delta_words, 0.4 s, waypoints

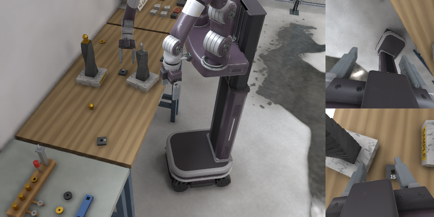R -191 1125 1524, -1 74 -68, -100 0 1, 63. L 49 902 1021, -1 100 0, -43 0 90, 94. Base. Camera 1224, 1 71 71, 100 -2 0

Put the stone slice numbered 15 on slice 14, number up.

R left 29 down 59 away 15 tipaway 1 cw 13 L right 0 tipaway 0 B500500500
